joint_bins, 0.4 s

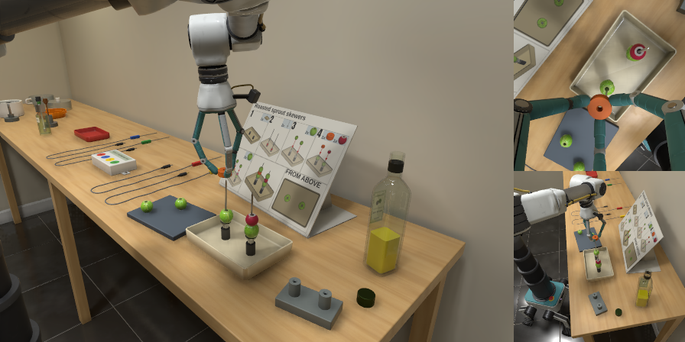R joints 109 17 -111 94 -77 70 44, 490 64 181, 9 5 -99, -87 -48 -10, 27, tips 0 -20 198, 17 10 198, -16 10 198. Torso joints 423. Camera 288 -672 474, 33 87 -36, 93 -36 0

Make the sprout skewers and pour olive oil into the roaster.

119 126 123 128 119 120 131 18 128 128 128 128 128 128 128 128 128 128
